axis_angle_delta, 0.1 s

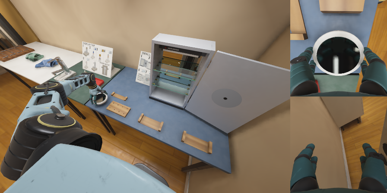R -76 -239 616, -89 -22 -40, -1 89 -46, 112, tips 19 -66 131, 19 66 131, -19 66 131, -19 -66 131. L 383 640 842, 0 -1 -100, -100 -8 0, 112, tips 19 65 130, 19 -67 130, -19 -67 129, -19 66 130. Base. Camera 119 41 1479, 56 32 -76, 50 -87 0

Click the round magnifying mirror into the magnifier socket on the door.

right position: 0.0 0.0 0.0; index: 0.0 0.0 0.0; middle: 0.0 0.0 0.0
left position: 0.0 0.0 0.0; gripper: 9.9; thumb: 0.0 -2.0 0.4; index: 0.0 3.0 0.5; middle: 0.0 3.1 0.5; ring: 0.0 -2.9 0.4
